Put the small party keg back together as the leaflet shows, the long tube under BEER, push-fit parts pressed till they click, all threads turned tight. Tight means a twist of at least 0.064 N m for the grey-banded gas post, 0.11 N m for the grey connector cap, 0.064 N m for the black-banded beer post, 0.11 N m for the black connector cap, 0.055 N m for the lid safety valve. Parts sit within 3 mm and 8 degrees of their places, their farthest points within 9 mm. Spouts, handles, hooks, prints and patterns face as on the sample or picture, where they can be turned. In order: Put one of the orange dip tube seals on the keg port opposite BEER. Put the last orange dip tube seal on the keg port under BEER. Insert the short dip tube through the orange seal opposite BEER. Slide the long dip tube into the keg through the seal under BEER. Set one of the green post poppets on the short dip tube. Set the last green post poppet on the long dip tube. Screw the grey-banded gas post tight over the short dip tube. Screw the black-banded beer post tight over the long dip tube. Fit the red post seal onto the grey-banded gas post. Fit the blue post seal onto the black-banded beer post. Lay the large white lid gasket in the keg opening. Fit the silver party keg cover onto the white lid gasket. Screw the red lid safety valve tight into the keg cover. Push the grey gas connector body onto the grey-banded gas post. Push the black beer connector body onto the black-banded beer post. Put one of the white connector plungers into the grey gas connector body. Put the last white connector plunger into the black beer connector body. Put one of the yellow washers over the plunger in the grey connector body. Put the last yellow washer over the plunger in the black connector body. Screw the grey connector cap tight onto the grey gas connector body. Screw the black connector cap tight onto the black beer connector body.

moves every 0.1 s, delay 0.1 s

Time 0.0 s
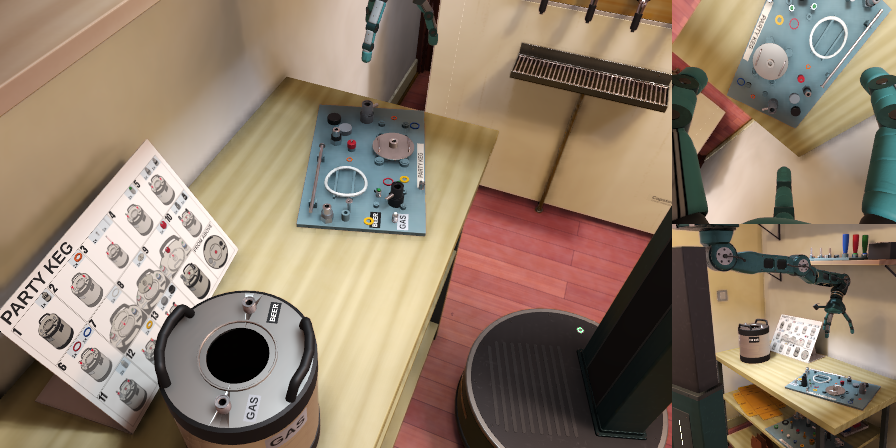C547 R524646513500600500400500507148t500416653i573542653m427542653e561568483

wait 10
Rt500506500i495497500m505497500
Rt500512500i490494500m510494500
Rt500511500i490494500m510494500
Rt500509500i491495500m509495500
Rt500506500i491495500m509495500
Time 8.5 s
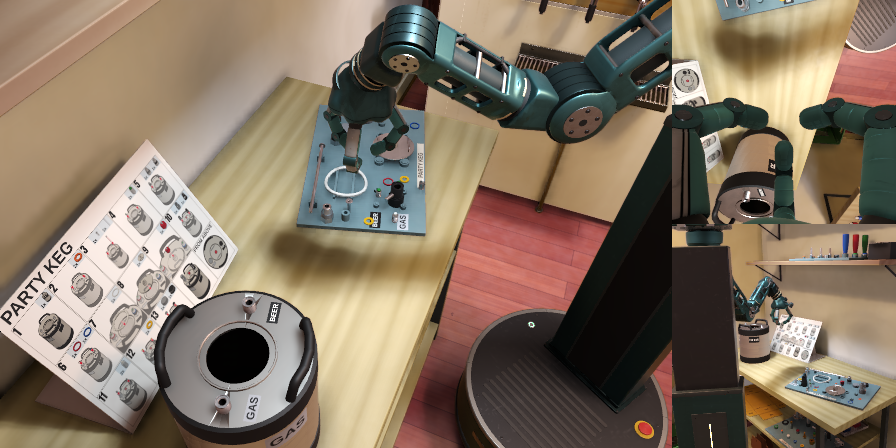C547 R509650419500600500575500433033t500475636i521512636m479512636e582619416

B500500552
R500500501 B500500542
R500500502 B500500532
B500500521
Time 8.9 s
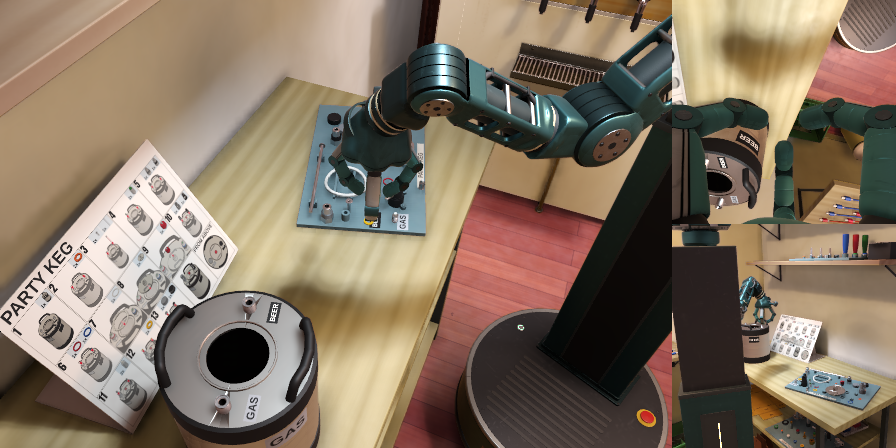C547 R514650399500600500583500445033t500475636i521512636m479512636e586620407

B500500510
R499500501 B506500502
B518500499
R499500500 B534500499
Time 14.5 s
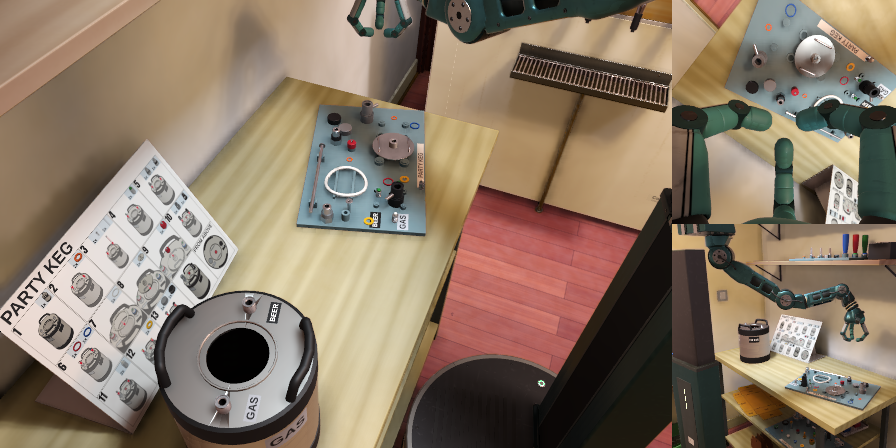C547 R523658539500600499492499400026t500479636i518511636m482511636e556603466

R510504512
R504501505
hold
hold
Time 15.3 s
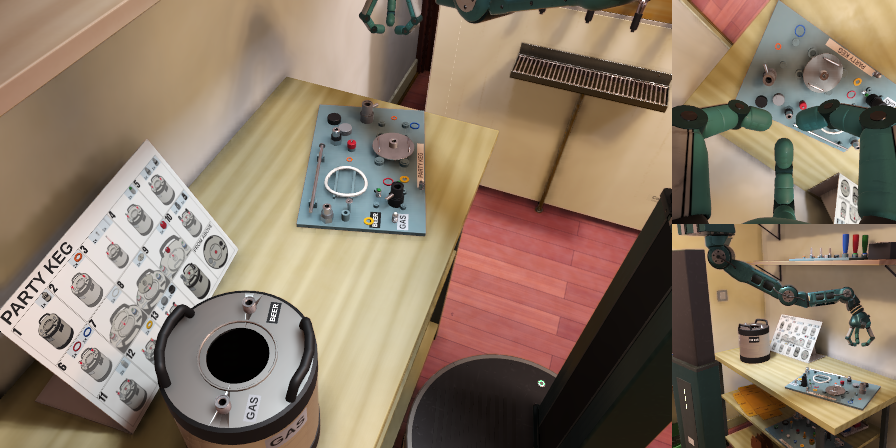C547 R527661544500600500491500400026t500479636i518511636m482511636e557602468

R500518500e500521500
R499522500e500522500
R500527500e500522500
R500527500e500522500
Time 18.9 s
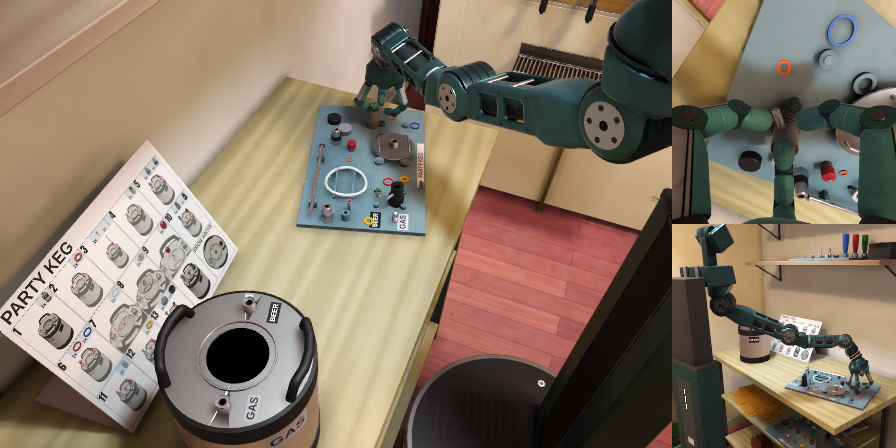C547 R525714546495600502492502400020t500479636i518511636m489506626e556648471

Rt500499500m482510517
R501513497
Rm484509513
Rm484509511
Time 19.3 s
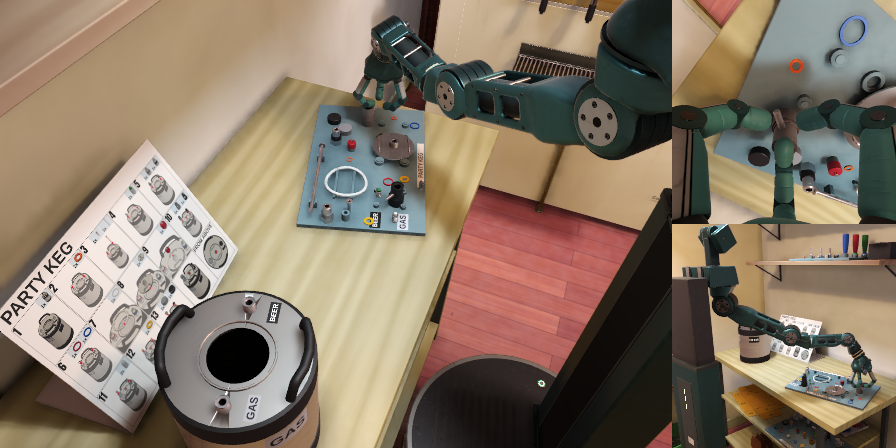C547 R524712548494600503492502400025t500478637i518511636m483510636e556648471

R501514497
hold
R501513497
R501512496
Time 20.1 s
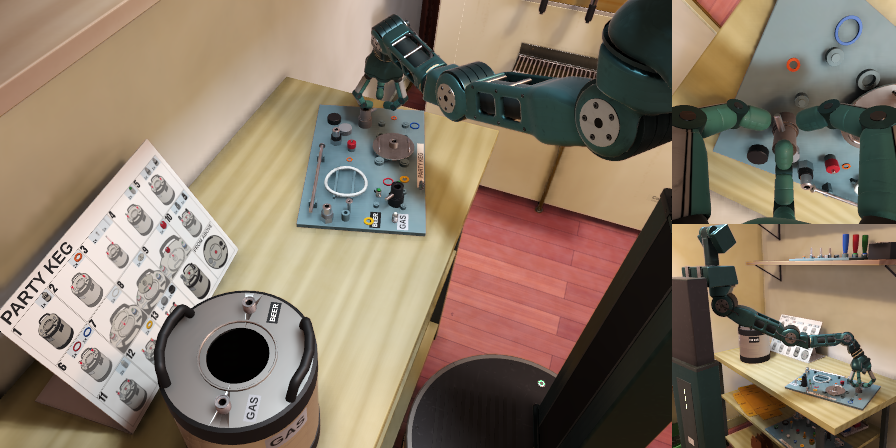C547 R524711548494600503492502400030t500478636i518511636m478513639e556649471

R501509497m492504506
Rm494504505
Rm495503504
Rt500503500i498499500m502499501
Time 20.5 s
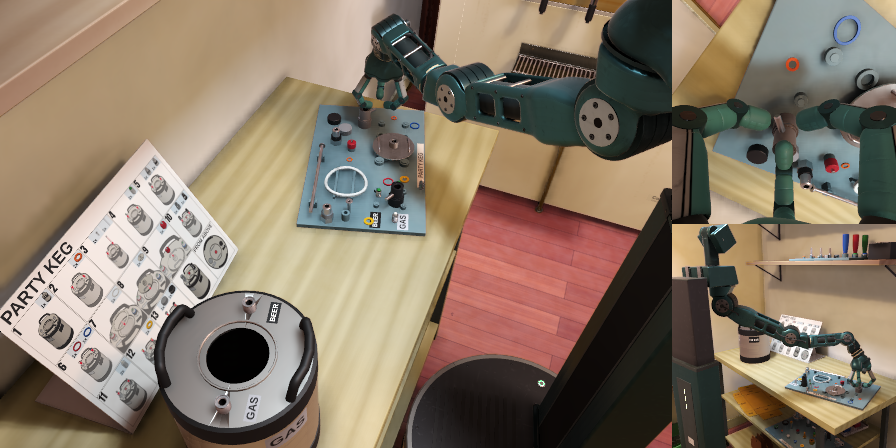C547 R524711548494600502492502400030t500478636i518511636m477513640e556649471

Rt500505500i496498500m507496498
Ri496498500m508496498
Rt500504500i496498500m505497499
Rt500503500i496498500m503498501
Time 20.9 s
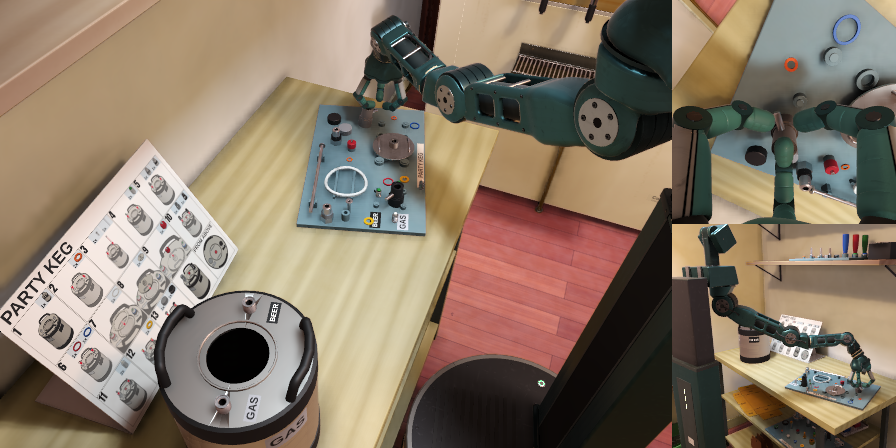C547 R524712547495600502492502400018t500482636i515509636m485509635e556650471

Rt500503500i496498500m503498501
Rt500504500i496498500m503498501
Rt500504500i496497500m503499502
Rt500505500i496497500m502499502
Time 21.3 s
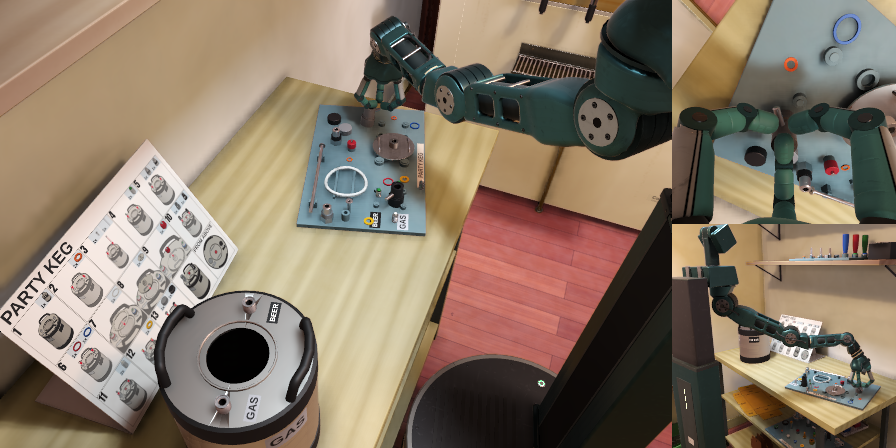C547 R524712547495600502492502400008t500487637i510506637m490506634e556650471

Rt500505500i496497500m502499502
Rt500505500i495497500m502499503
Rt500505500m502499503
Rm502499502
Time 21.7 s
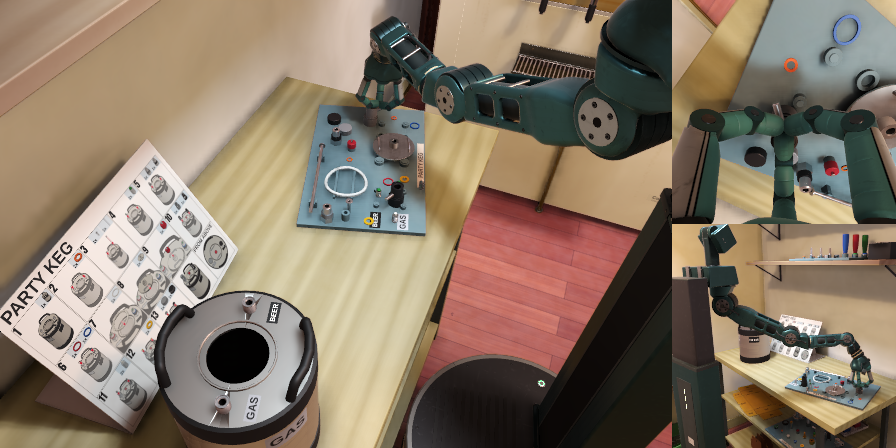C547 R524712547495600502492502400000t500492638i507504638m493504635e556650471

Rm503498501
Rt500504497i495497496m502499499
Ri494497496
hold
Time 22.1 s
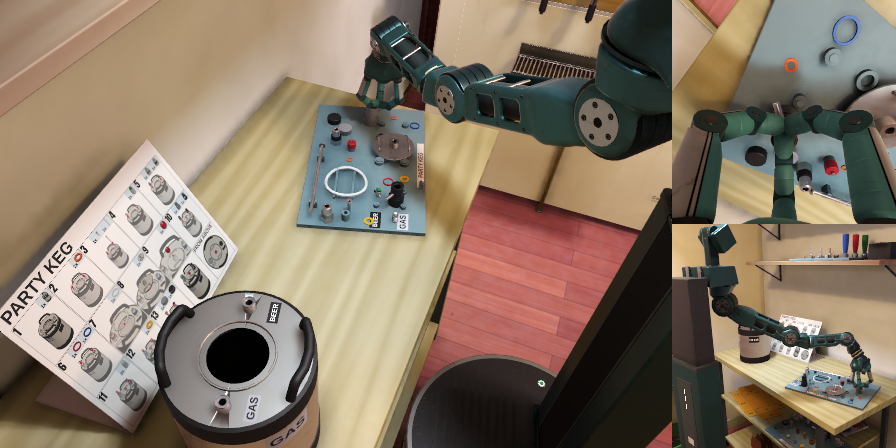C547 R524712548495600502492502400000t500492638i507504638m493504635e556650471

Ri494497496
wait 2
R501506498
hold
R502506498
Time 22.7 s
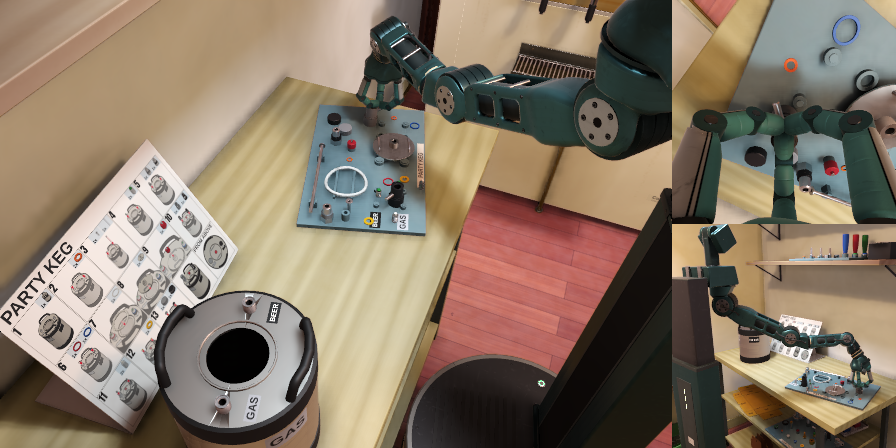C547 R524712547495600502492502400000t500492638i507504638m493504635e556650470

R502506497
R502506497499501499500
hold
R502506496
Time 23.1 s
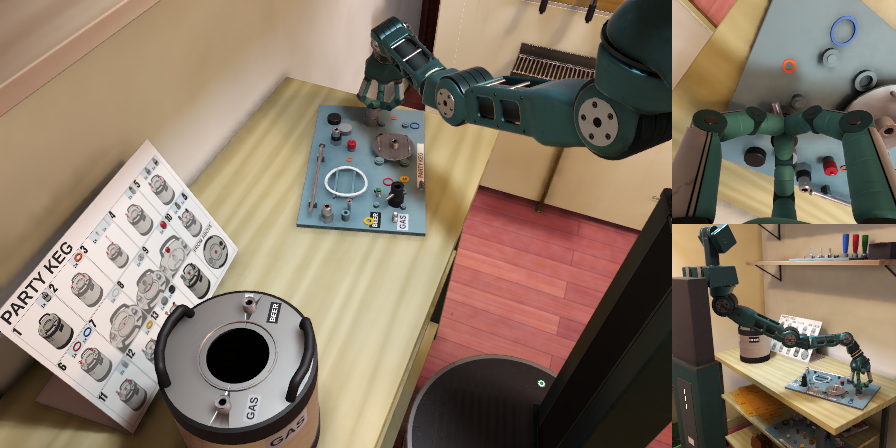C547 R524712547495600502491502400000t500492638i507504638m493504635e556651470

R502506495
R503506494500501499500
R503506493500502499500
R504506492
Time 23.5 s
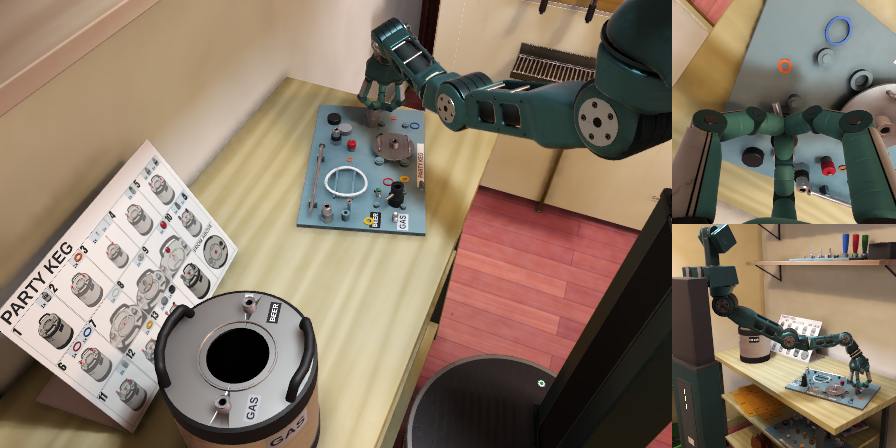C547 R525712546496600503490503401000t500492638i507504638m493504635e557654468

R504506491499502500500
R504505490499502500500
R505506489499502499500
R505506488499503499500
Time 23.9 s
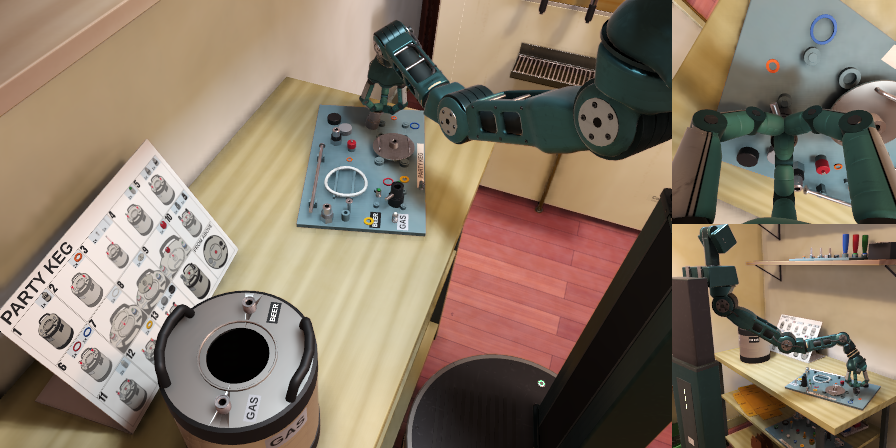C547 R527712542495600503487503401000t500492638i507504638m493504635e558659465

R505506488499503499500
R505506487499503499500
R506506487499503499500
R506506486499504499500
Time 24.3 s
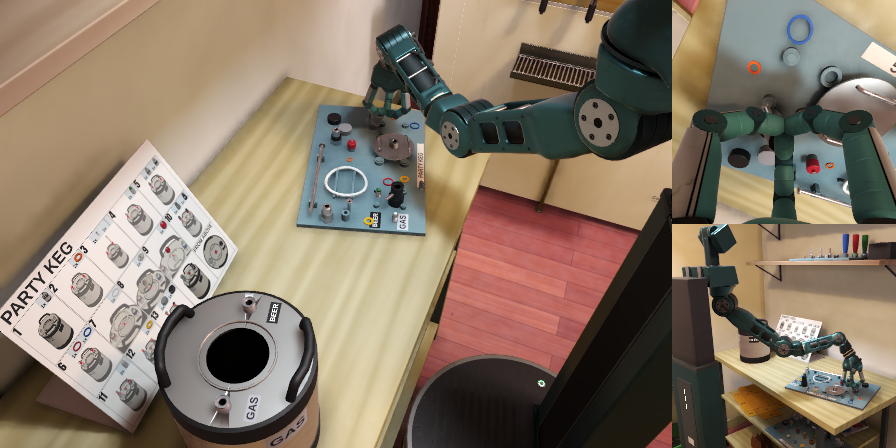C547 R529712538496600503483503401000t500492638i507504638m493504635e560664461

R506505486499504499500
R505502487500504499500
R506499488500503500500
R506500487500503500500
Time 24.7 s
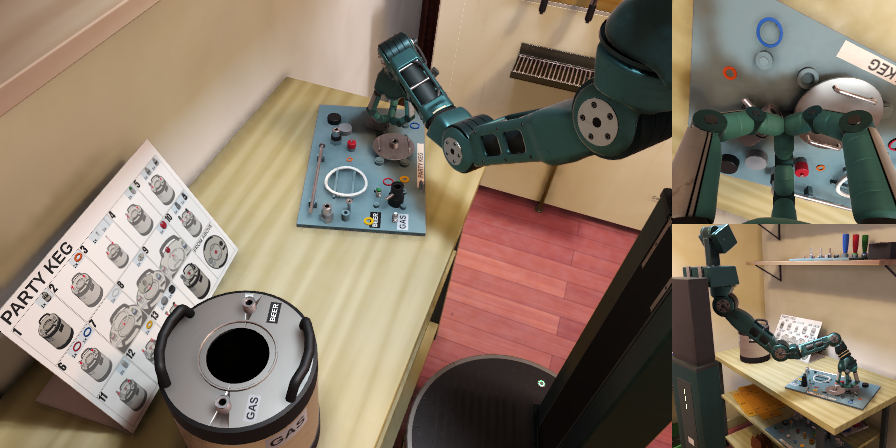C547 R531713532496600503478502402000t500492638i507504638m493504636e561669457

R506500488500504500500
R505501488499504500500
R505500488499504500500
R505500488500503500500
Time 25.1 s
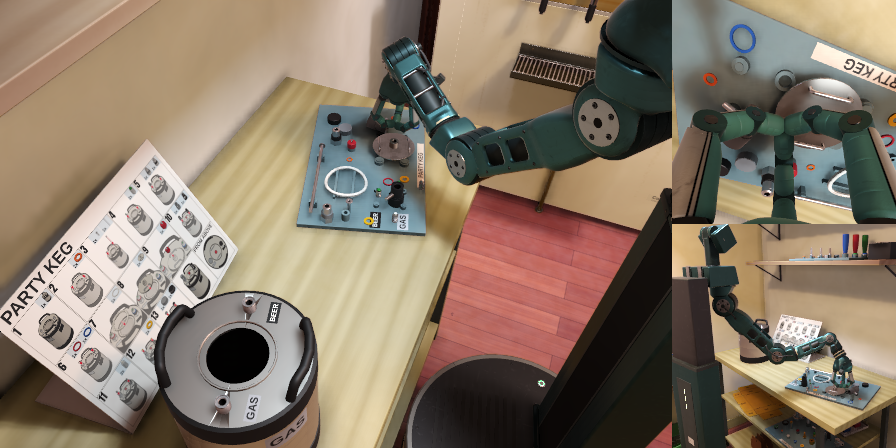C547 R533713528496600503473502404000t500492638i507504638m493504636e563673454

R505499488500504500500
R506500487500504499500
R506500488500504499500
R505501488500504500500
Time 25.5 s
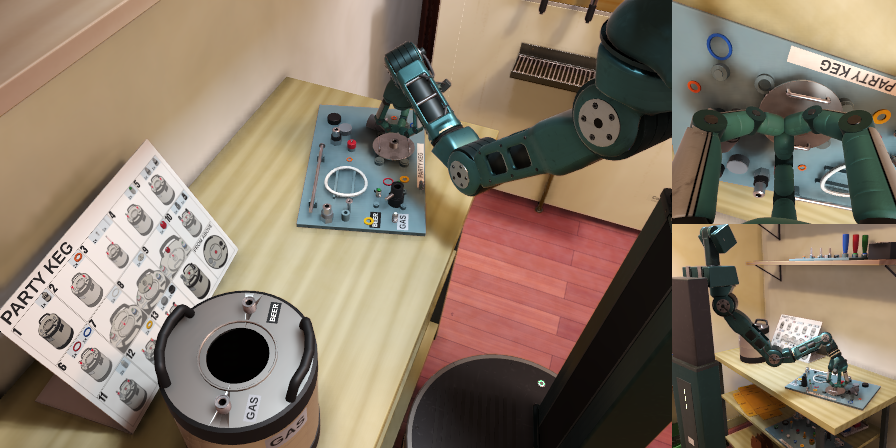C547 R536713523497600504468502405000t500492638i507504638m493504636e564676450

R505499489500504500500
R505500488500504500500
R505500489500503500500
R505500490499503500500
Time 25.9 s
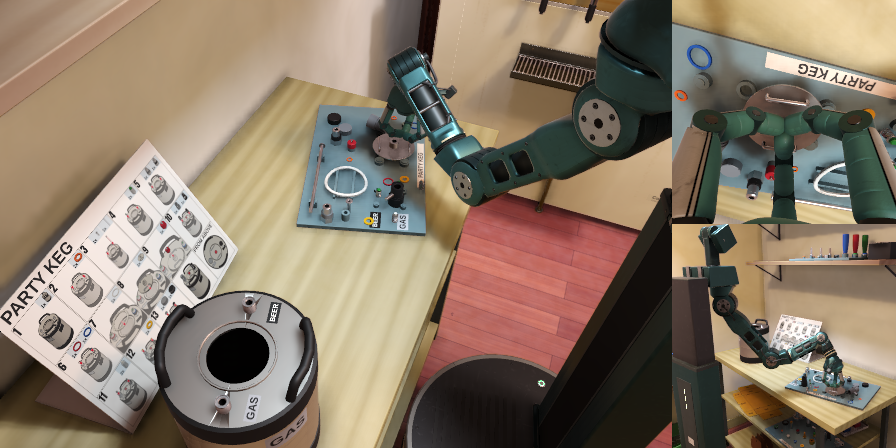C547 R538713518497600504463503407000t500492638i507504638m493504636e565679446

R504500491499503500500
R503500492500503500500
R503500493500502500500
R503500493500502499500
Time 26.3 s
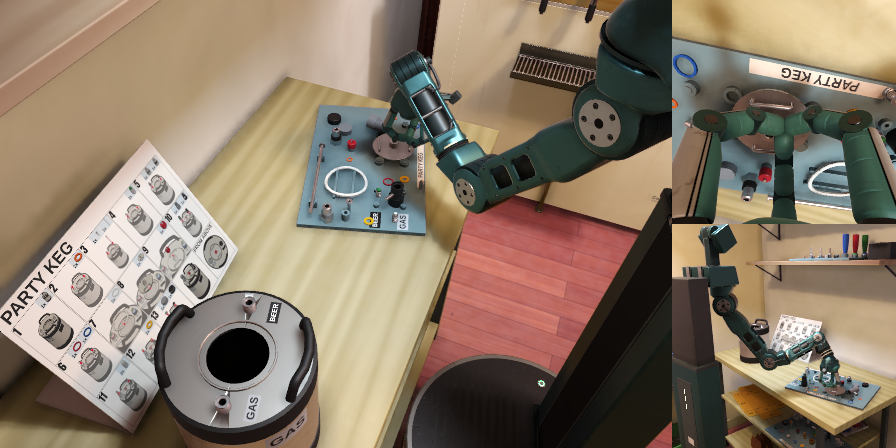C547 R539713515497600504459502409000t500492638i507504638m493504636e566681444

R503500494500502500500
R502500496500502500500
R501500497
R501500497
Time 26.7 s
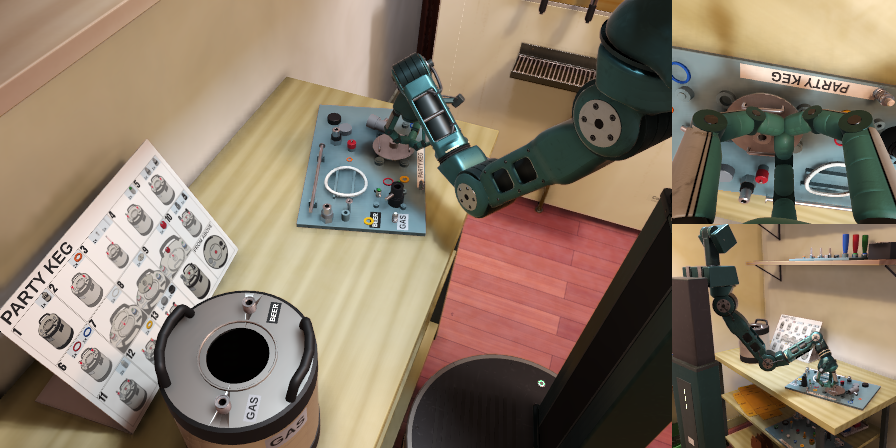C547 R540713513497600504457502410000t500492638i507504638m493504636e567681443

hold
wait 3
Rt500500498i499499497m499500500
Rt500493498i506503498m493504500
Rt500488499i511506498m490506501
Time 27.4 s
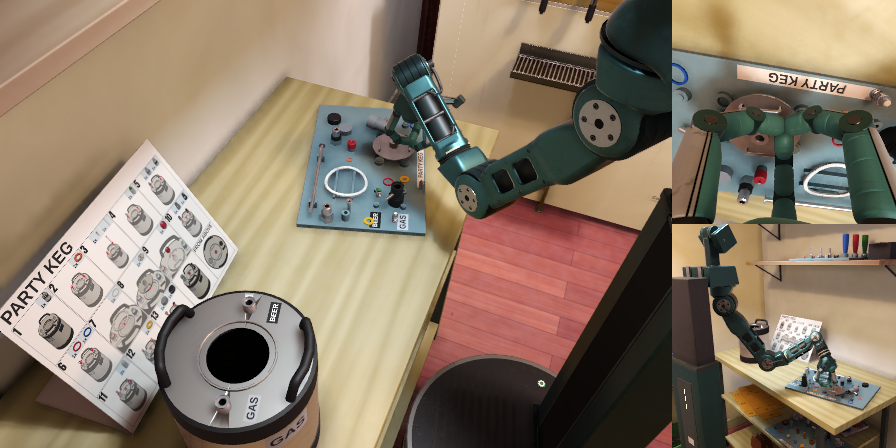C547 R541713512497600504457502410001t500491637i507504638m492504636e567682443

Rt500489500i511506500m491505501
Rm494503501
hold
hold
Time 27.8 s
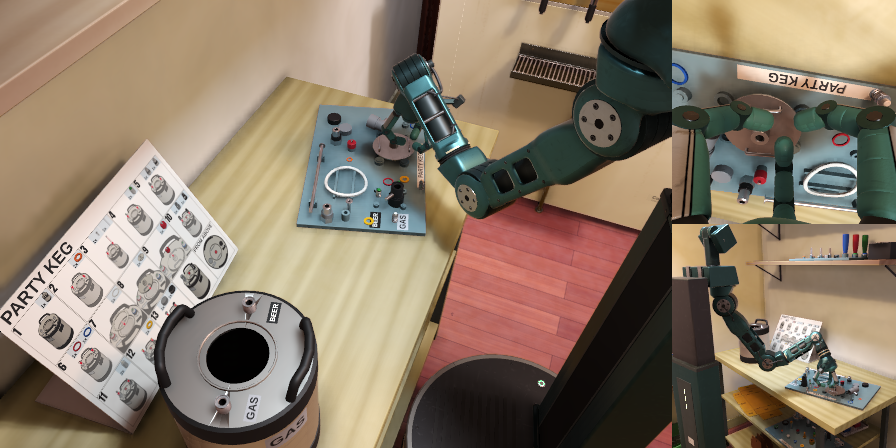C547 R541713512497600504457502410025t500479637i518510637m482510637e567682443

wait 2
R500498500
R500490500
R499481500
R499472500
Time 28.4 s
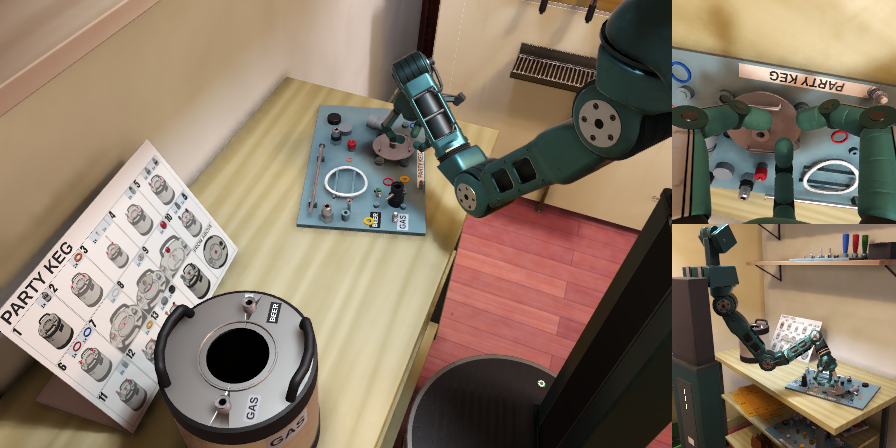C547 R541709512497600504457502410026t500479637i518511637m482511637e566681444

R499468500
R500468500
R500473500
R500484500
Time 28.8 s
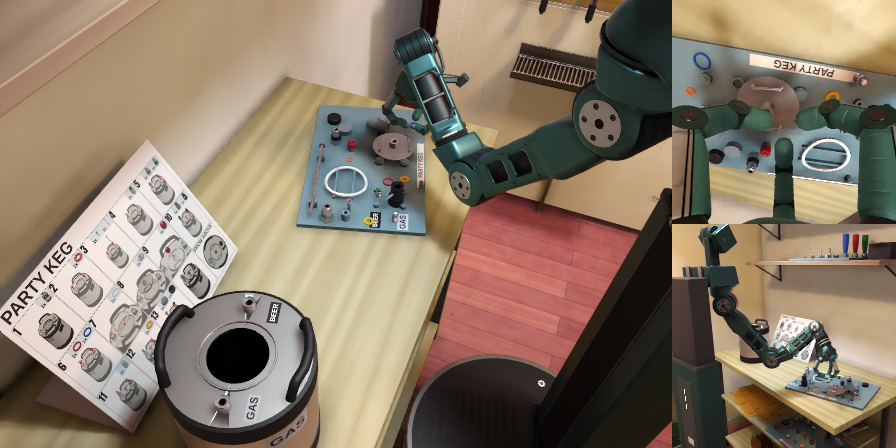C547 R540697512497600504457503410026t500479637i518511637m482511637e563677448

R499494500
hold
R500500500
R500499501500501500500t500498500i501501500m498501500
R499492505t500492500i506504500m493504500
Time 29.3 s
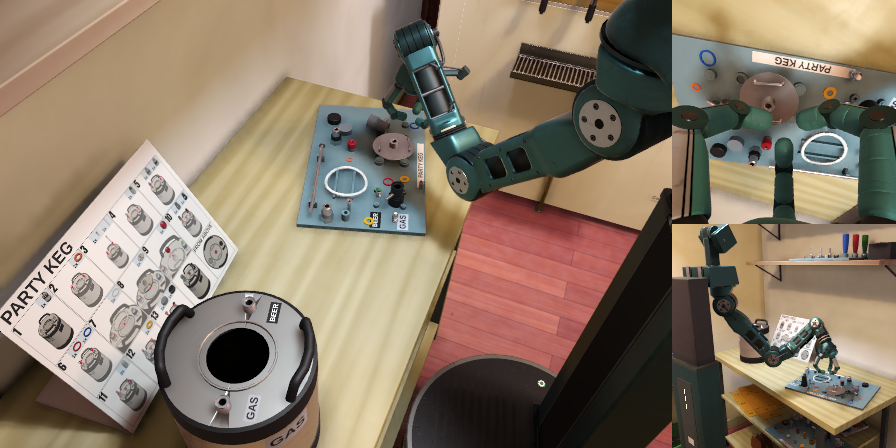C547 R540695512497600504457502410026t500479637i519511637m482511637e563676449

R497486512500502500500t500491500i507504500m492504500
R494486525499504499500
R492491538498506499500
R490493548498507499500
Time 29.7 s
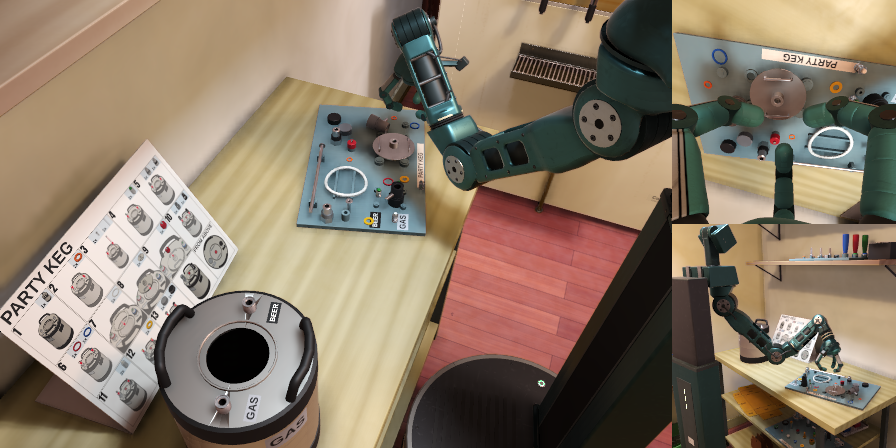C547 R538691519498600503453502412042t500470637i525514637m474515637e559668457

R490493552499508499500
R490493550500508500500
R492493544500507500500
R494495536500505500500
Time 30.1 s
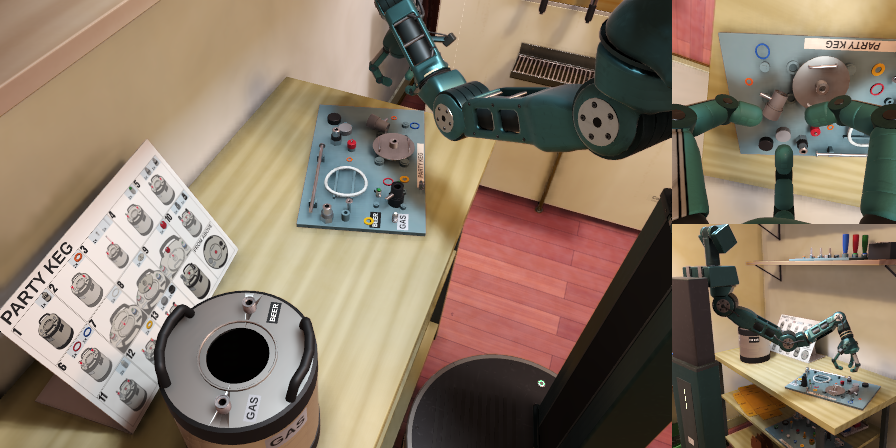C547 R534688539500600500444500417044t500470637i526515637m474515637e555648471

R496496527500504500500
R498498515
R499499506501501500500
hold
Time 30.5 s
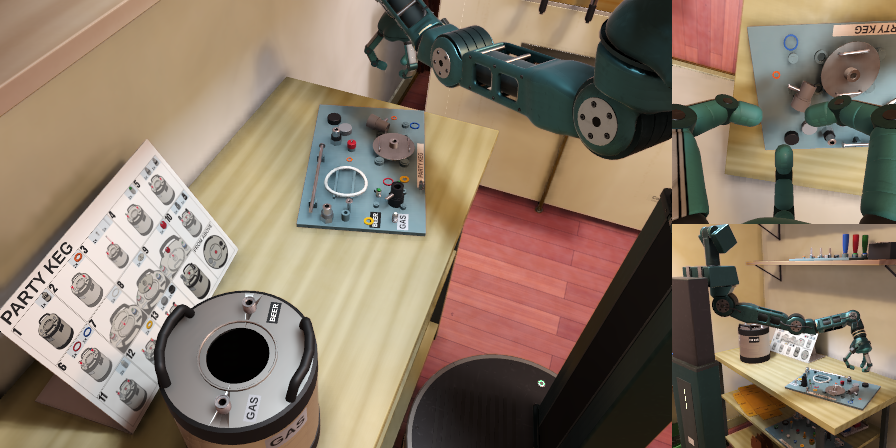C547 R533687548500600499440499420044t500470637i526515637m474515637e553633476

hold
hold
hold
R500501500
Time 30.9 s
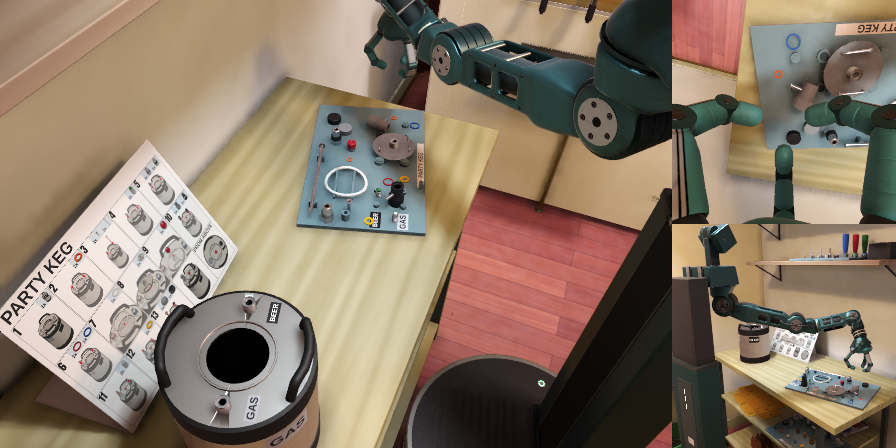C547 R533687549500600500440500420044t500470637i526515637m474515637e553634476

R500506500e500506500
R500514500e500514500
R500522500e500522500
R500527500e500524500
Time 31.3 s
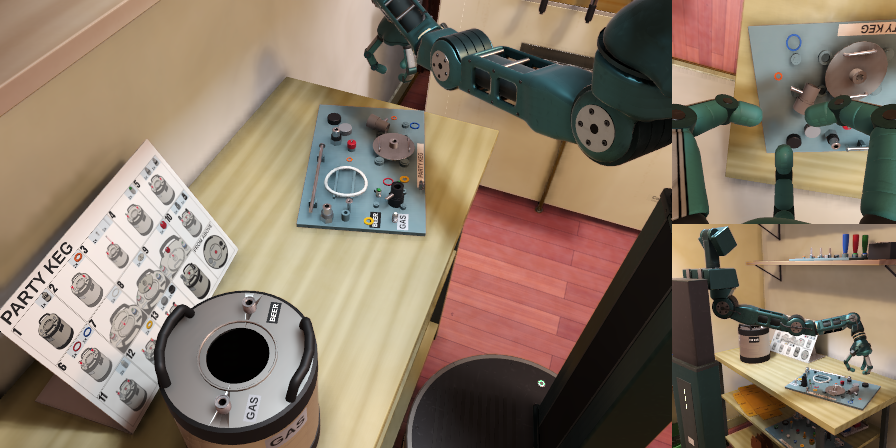C547 R533692549500600500440500420044t500470637i526515637m474515637e553639476

R500527500e500523500
R500525500e500522500
R500522500e500522500
R500520500e500522500
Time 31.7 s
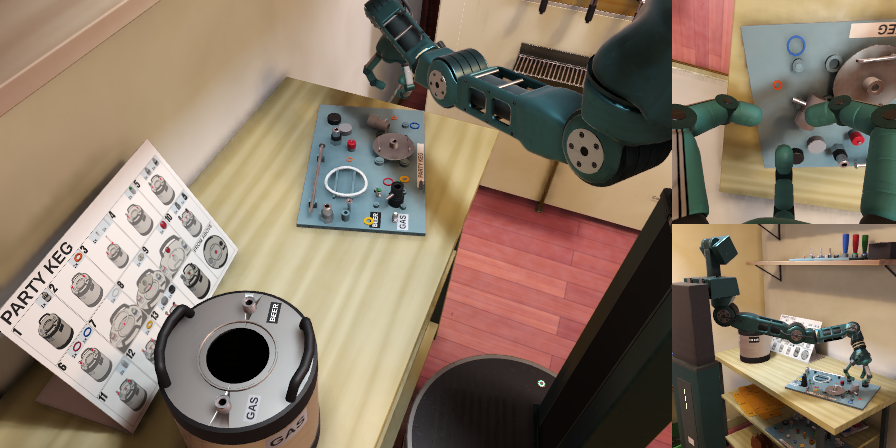C547 R533703549500600500440500420044t500470637i526515637m474515637e553648476

R500522500e500522500
R500522500e500522500
R500521499e500522500
R500519500e500520500
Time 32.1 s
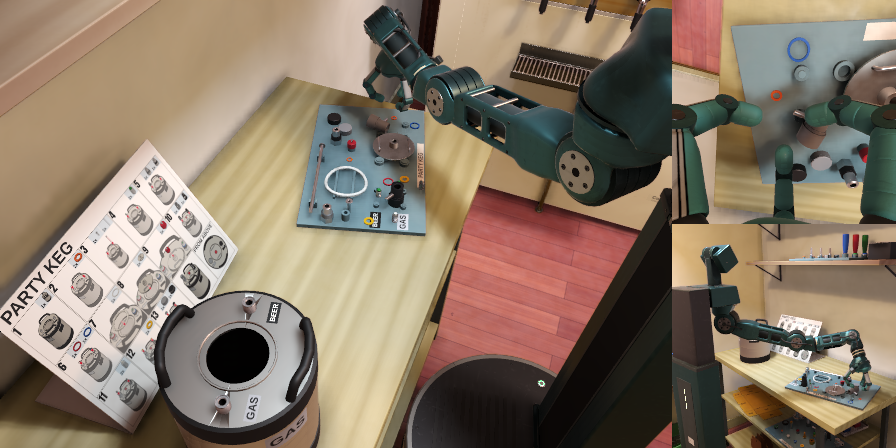C547 R533712549500600500440500420044t500470637i526515637m474515637e553657476

R500515500e500519500
R500508500e500514500
Re500507500
hold
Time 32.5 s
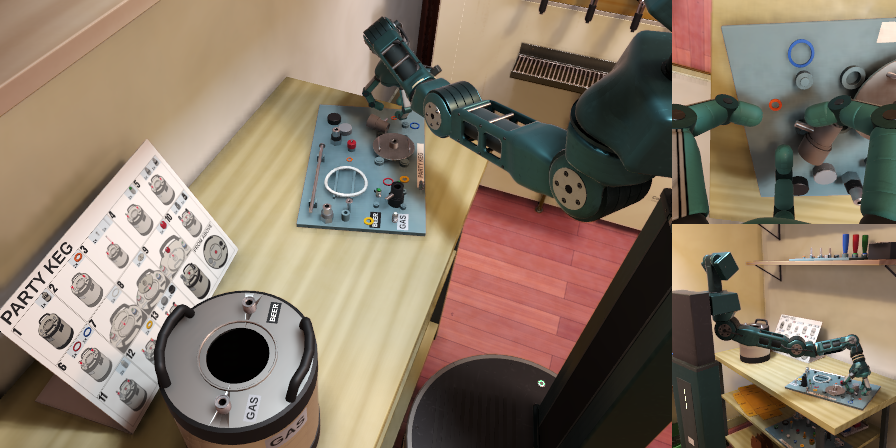C547 R533716549500600500440500420044t500470637i526515637m474515637e553663476

hold
hold
R499511499
R499520499
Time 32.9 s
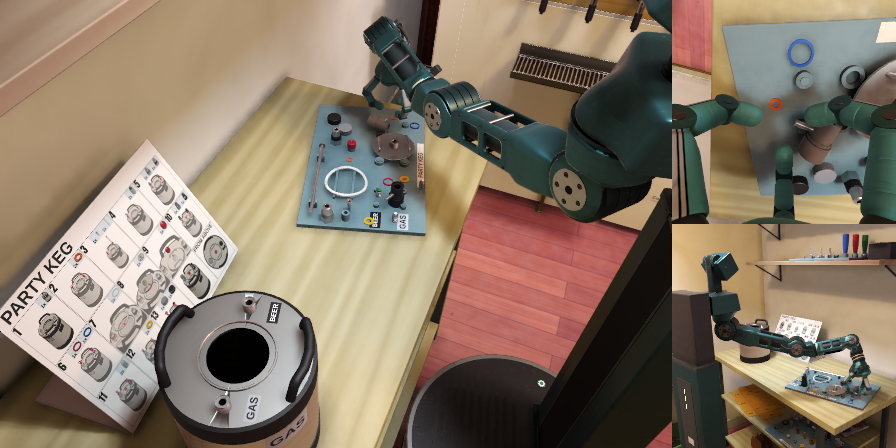C547 R533717549500600500440500420044t500470637i526515637m474515637e553663476

R499523499
R499519500
R500511500
R500504500
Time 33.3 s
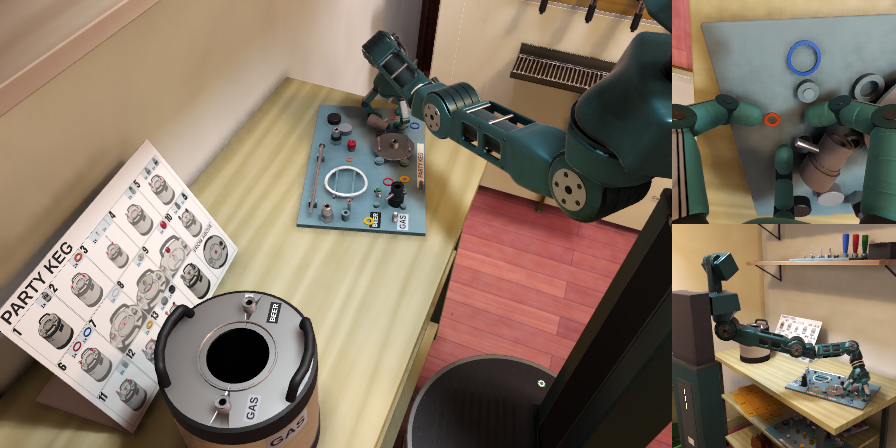C547 R532724548500600500440500420043t500470637i525515637m474515636e553663476

Rt500498501m501500500
Rt500500499i497498498m504498498
Rt500505498i491495497m509495497
Ri492495497
hold
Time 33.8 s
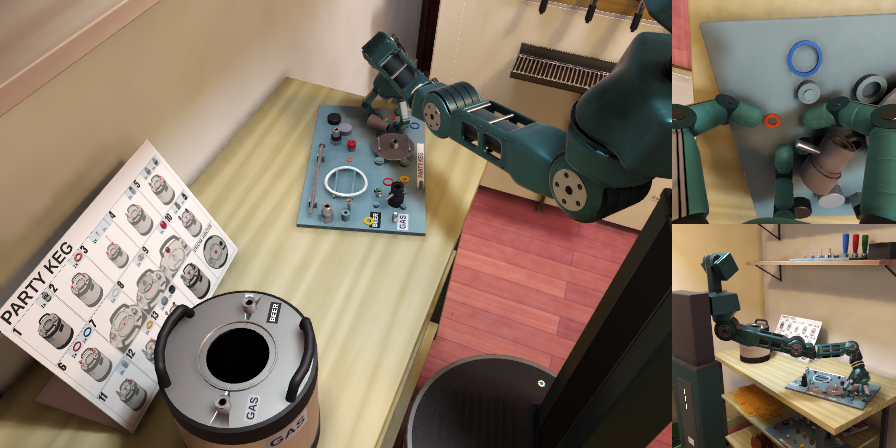C547 R532724548500600500440500420034t500472635i520512634m479512634e553663476

Rt500502500i497498499
Rt500502500i498499500
Rm501499500
Rt500502500i498499500m502499500
Rt500502501i498499501
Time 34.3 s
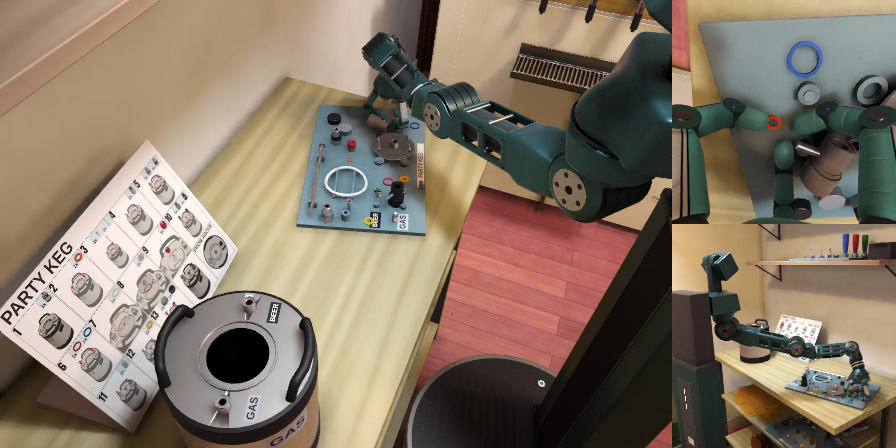C547 R532725548500600500440500420023t500477634i515509633m484509634e553663476

Rt500502501m502499501
Rt500502500i498499500m502499500
Rt500502500m502499500
Rt500500501i501501501m499500501
Rt500495502i507504502m494504502
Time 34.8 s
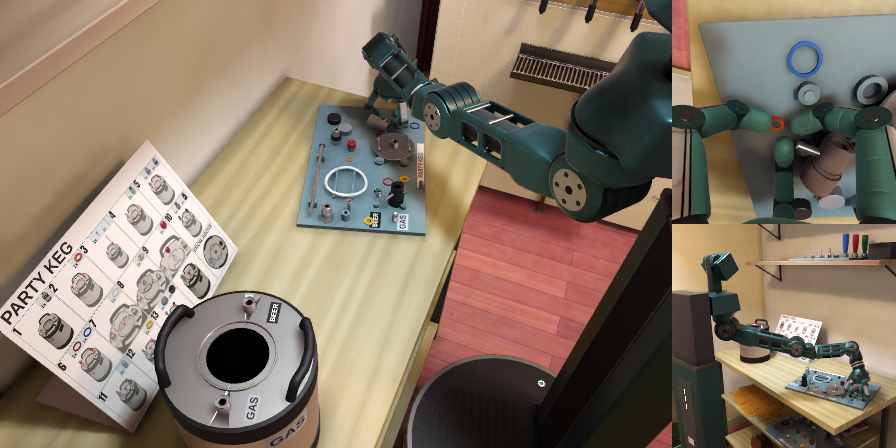C547 R532725548500600500440500420019t500479634i513508634m486508634e553663476

Rt500491502i512507502m489506502
Rt500491502i511507502m489506502
Rt500493502i510505502m491505502
Rt500495501i507504501m493504501
